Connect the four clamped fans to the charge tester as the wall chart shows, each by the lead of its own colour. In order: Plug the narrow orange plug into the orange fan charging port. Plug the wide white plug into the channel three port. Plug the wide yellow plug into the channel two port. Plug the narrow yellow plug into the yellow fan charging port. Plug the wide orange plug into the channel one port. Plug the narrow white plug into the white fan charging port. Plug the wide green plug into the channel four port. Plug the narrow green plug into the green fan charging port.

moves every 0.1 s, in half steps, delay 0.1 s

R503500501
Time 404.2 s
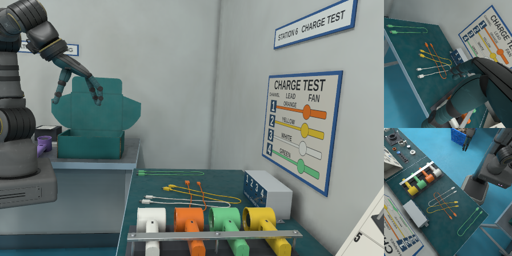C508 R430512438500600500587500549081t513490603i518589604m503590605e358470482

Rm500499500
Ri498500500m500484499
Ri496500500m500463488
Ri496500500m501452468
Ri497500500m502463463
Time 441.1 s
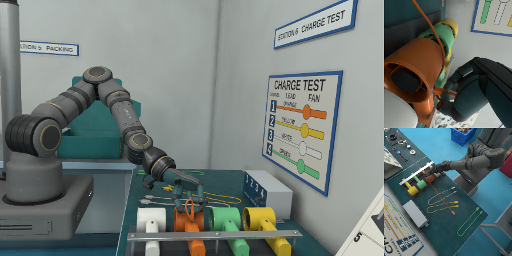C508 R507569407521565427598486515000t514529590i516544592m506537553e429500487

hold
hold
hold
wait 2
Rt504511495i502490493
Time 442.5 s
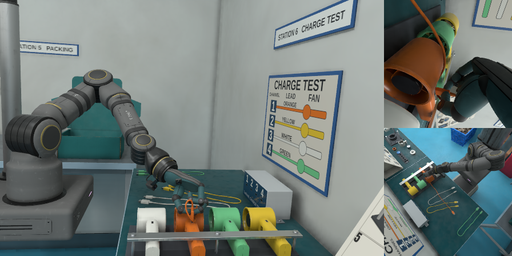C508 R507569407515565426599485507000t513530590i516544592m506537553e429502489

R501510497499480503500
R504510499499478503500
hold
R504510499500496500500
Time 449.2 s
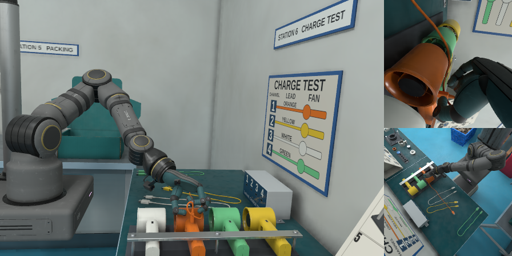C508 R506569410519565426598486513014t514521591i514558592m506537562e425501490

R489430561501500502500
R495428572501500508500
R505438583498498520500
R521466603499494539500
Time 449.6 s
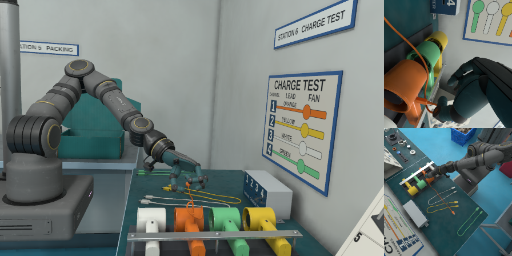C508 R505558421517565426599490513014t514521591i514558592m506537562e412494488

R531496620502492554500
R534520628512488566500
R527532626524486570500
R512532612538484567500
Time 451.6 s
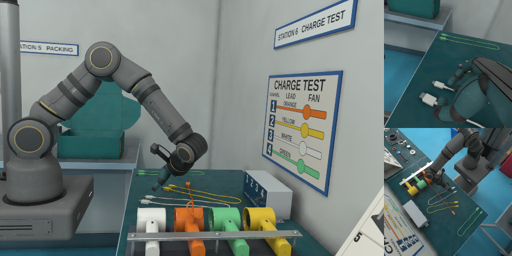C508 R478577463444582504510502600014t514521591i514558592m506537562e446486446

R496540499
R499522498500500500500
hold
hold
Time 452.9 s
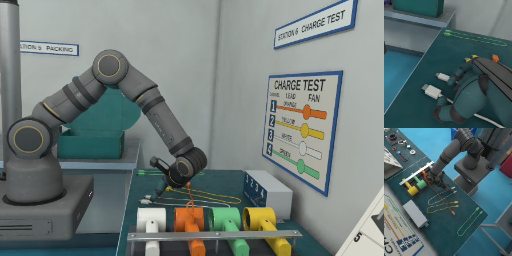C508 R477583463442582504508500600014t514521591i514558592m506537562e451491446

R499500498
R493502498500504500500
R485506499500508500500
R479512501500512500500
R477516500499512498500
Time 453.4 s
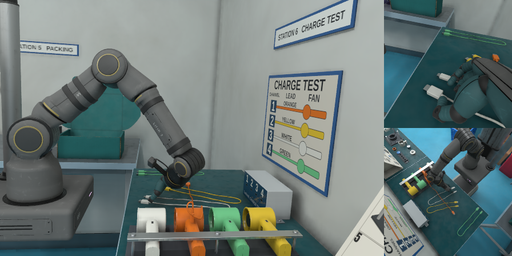C508 R475584463443582506511500599014t514521591i514558592m506537562e450490446

R481520500
R489522500500506500500
R496518499e506510506
R500514500
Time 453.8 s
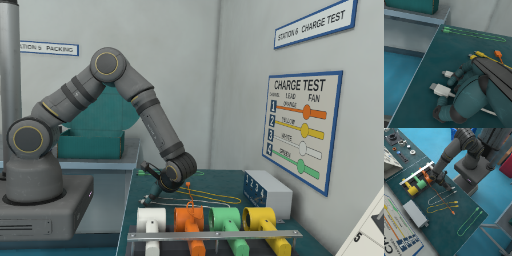C508 R473587463443582509515500599014t514521591i514558592m506537562e450490446

hold
hold
Rt500501500i500501500
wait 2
Rt500505500i500495500
hold
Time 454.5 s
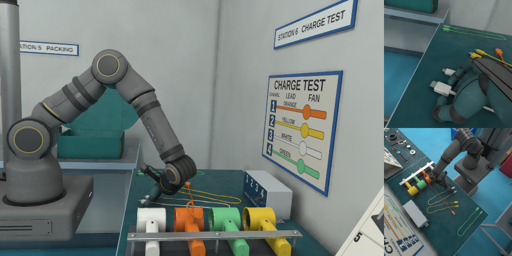C508 R473588463443582509516500599013t515521590i514557591m506537562e450491446

hold
Ri500496500
R499502498t499502500i500496500
Rt499502500i500496500
Rt499499500i500499500
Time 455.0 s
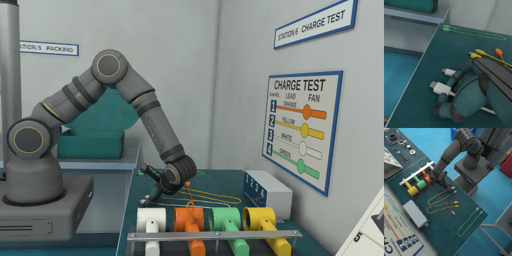C508 R473588463443582509516500599006t515525591i515551591m506537562e450491446

Rt499501499i500498499m500499499
Rt500504498i501496498m500500497
Ri501495498
Rt500506498i501494498m500500497
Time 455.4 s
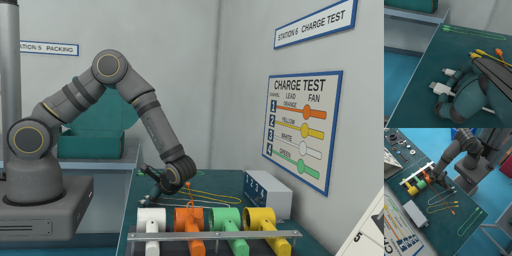C508 R473588463443582509516500599006t515526590i515551591m506537560e450491446

Rm500500497
hold
Rm500500497
R499500498
R499498498
R500494500m500500498
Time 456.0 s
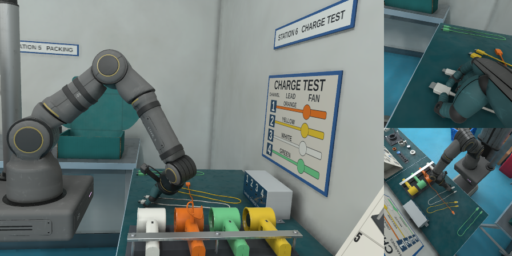C508 R473588463443582509516500599005t515526590i515550591m506537555e450491446

R500488500t501505498i501495498
R500482500t500503499i500497499m500501498
R500476500t500502499m500501500
R500474500m500500502
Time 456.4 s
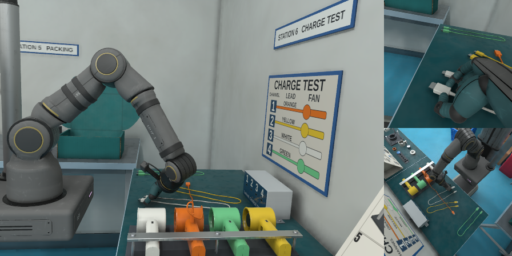C508 R473586463443582509516500599006t515526590i515551592m506538553e449489446

R500476500
R502480499
hold
hold
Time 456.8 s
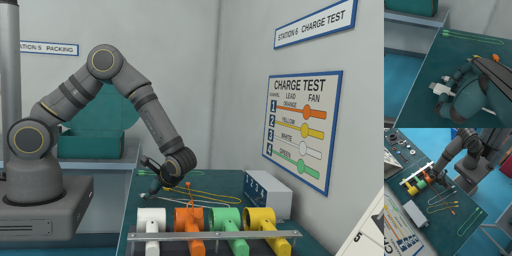C508 R473582463443582509516500599006t515526590i515550592m506537555e447488446

R499498498
hold
hold
R500486500t501503499i501496498m500500501
R500466500t501504499m500500499
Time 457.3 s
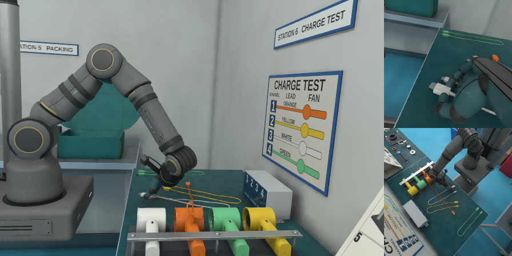C508 R473582463443582509516500599006t515526590i515550592m506537555e447488446

R502434499i501495498
R504410499t501505499m500500498
R523402500503504501500
R547410501506510500500t500507498i501494497m500501498
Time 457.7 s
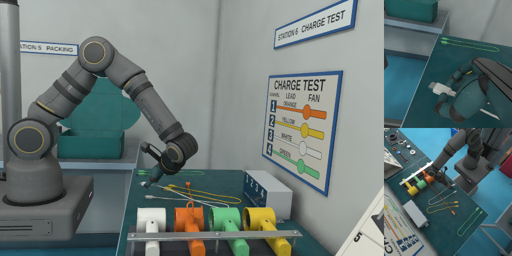C508 R474570463443582509516500599005t516526591i515550592m506537554e441482445

R585434502511520502500t500508497i501493496
R616456504514532504500t500509496i501492495
R635472504515546506500t501510496i502491495e559544492
R640478502515558506500t501511495i502490494e554544490
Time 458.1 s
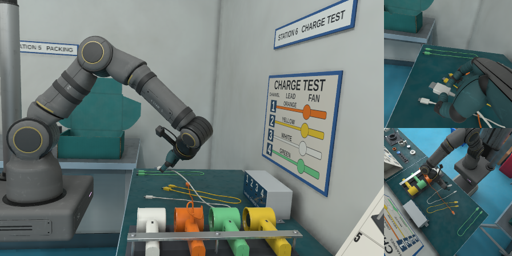C508 R490561465444580523531495595006t515526591i515550592m506538553e445485443

R633478498513570506500i502489494
R620478497509578507500
R600480495507584508500
R582482493503588509500
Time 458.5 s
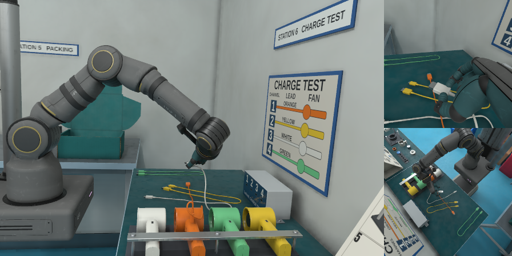C508 R510557466455576547566492575006t516526591i515550592m506538553e449489442

R564484490501590508500
R552488490499590509500
R543490489497590510500
R535494490497590510500
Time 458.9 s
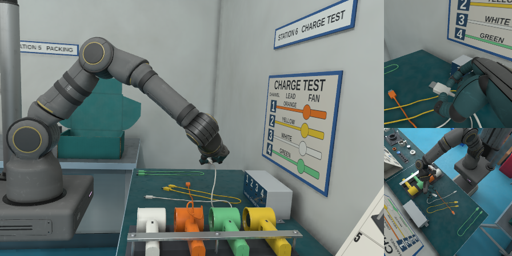C508 R520555465476574562591496541006t516526591i515550592m506538553e444485442

R528498490494590508500
R523500492494590508500
R519502493493590509500
R517504494492590507500
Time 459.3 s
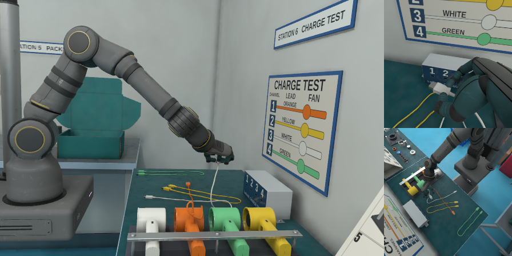C508 R526554464508575565599502486005t516526591i515550592m506538553e432477444

R514506493492590507500
R511510494492590507500e471494544
R509512495492590507500e482504565
R508512497491590505500
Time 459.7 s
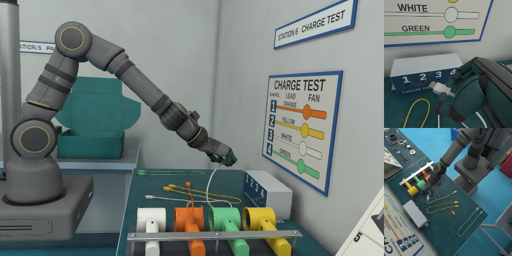C508 R530555463534579551580504441005t516526591i515550592m506538552e426475450

R509510497491590503500
R509510497491590503500
R510514499490586501500
R513524500491582503500
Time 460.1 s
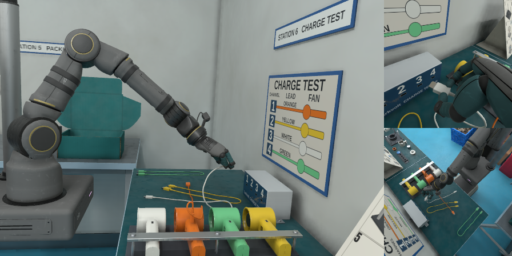C508 R532557461553581526542501409005t516526591i515549591m506538553e429479460

R519544500492566503500
R526564502494548502500
R536580500496528501500
R543586502e557574537
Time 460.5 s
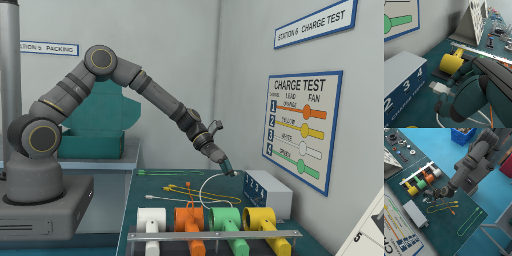C508 R536565461557582506512498401005t516526591i515549591m506538553e438489469

R545574501e550568527
R543558502
R535536503
R526522502
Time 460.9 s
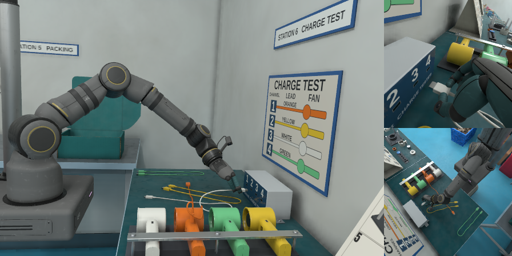C508 R543576462557582504510498401005t516526591i515549591m506538553e446499473

Rt500508496i501493496
Rt500505498i501496498
hold
hold
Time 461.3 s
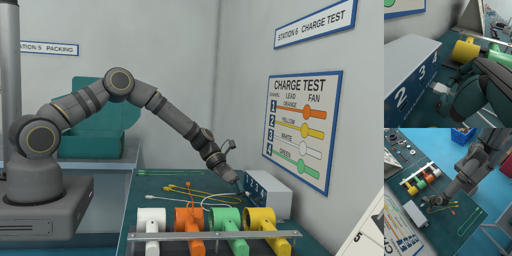C508 R545577462557582504510498401006t515526591i515550592m506538553e447501473

R504500499502498499500
R508500497503496501500
R513500495503494503500
R516500497503494503500
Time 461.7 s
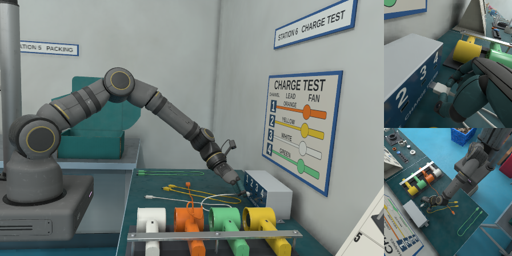C508 R546578462557582505512499401006t515526591i515550592m506538553e447501472

R516500497503494503500
R513500500
R510500499503496501500
R510500499
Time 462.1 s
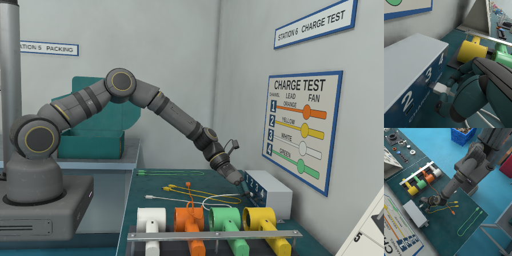C508 R548578462555583508515500401006t515526591i515550592m506538553e449502470

R511498500
R509498501
R509498501
R509500501t501506498i501493497
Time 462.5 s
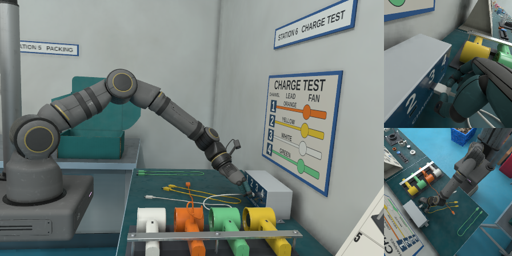C508 R549578462555583509515501401006t515526591i515550592m506538553e450502470

Rt501507497i501492496
Rt502508496
Rt502510496i502491495
Ri502490494
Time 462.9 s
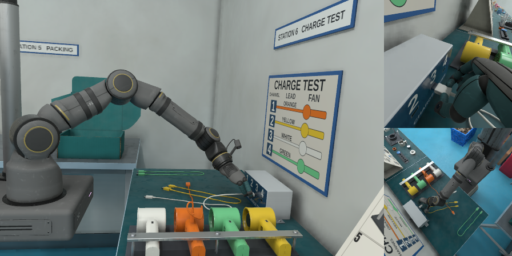C508 R550578462555583509515501401006t515526590i515550592m506538553e450503470

Rt502511495i502489494
hold
R506500500t503517491i504484490m500500501
R509498501t504521488i505481486
R511496500t504522488i505480486
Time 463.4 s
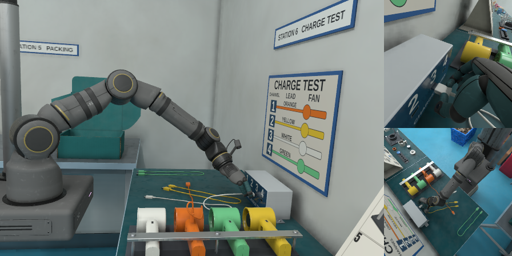C508 R550578462555583509515501401006t515526590i515550592m506538553e450503470

R511496500
R511498502t504522487m500500499
R511504502
R511506502
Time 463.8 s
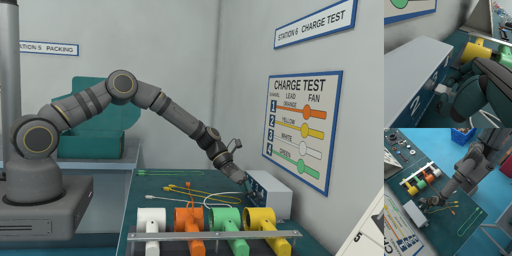C508 R550577462555583509515501401006t515526591i515550591m506538553e451503470

R514508504
hold
R511502502
R512498504
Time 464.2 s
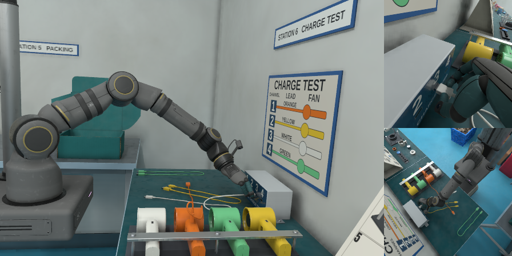C508 R551578462555583509515501401005t515526591i515550592m506538552e451504470

R514496504
R514494504
R514494504
R512496504
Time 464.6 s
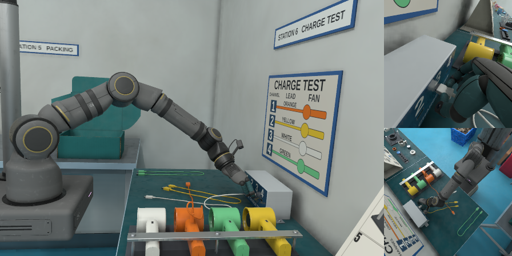C508 R552578463555583509515501401005t514526591i515550592m506538552e452504469

R512500504
R512502504
R512504504
R510504505
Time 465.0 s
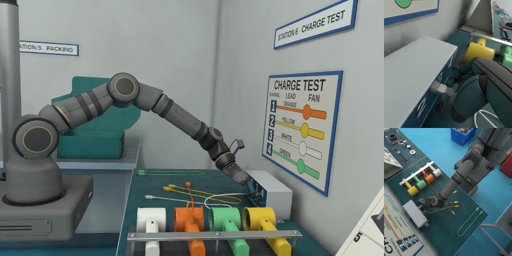C508 R552578463555583509515501401005t514526591i515551592m506538552e452505469

R510500505
hold
hold
R502502499500500500500
hold
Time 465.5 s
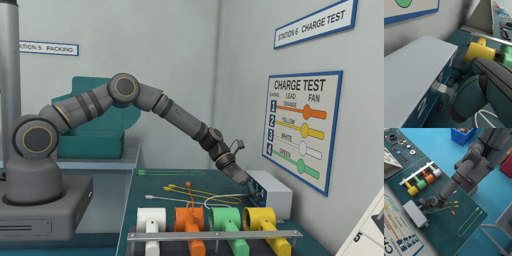C508 R552578463555583509515501401005t514527591i515551592m506538552e452505469

hold
hold
R502500499
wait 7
Rt505518490i504483489
R504500501t502507497i501493497
R508500504t500499500i500501500
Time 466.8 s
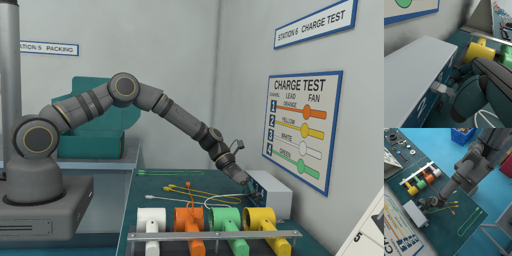C508 R552578463555583509515500401005t514526591i515550592m506538552e452505469

hold
R508500504t500497500i500502500
Rt500497500i500502500
Rt499495500i499505499m500500501
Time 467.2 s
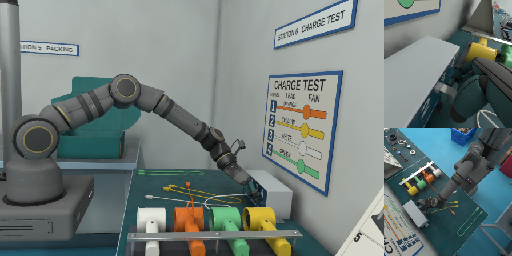C508 R553578463555583509515501401009t514524591i515553592m506538552e453505469

Rt500497500i499506499m500499504
Rm500498506
Ri500501500m500498506
Rm499500506
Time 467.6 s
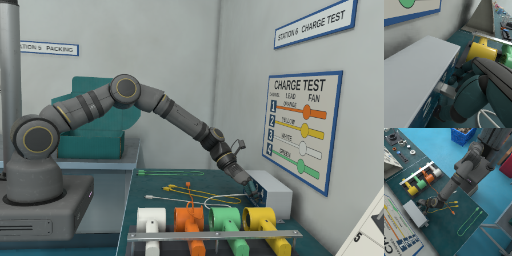C508 R553578463555583509515501401014t514521591i514559591m506536558e453506469

R497498499
R495496498
R490490497
R486482496m500500501
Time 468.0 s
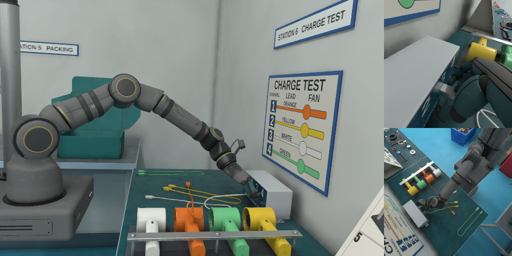C508 R553578463555583509515501401014t514521591i514558591m505537562e452505469

R482464496
R475448496502498499500
R470438504503488501500
R466440512504474501500
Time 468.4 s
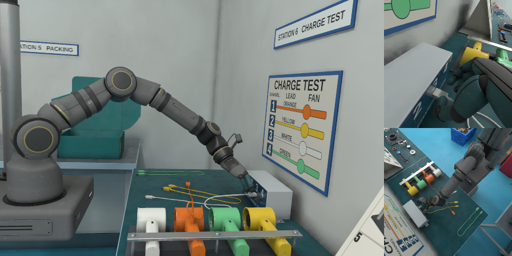C508 R549570463555583510517501401014t514521591i514558591m505537562e448498468

R464456525508452499500
R464474536512434498500
R461490545514422497500
R458498550513416495500
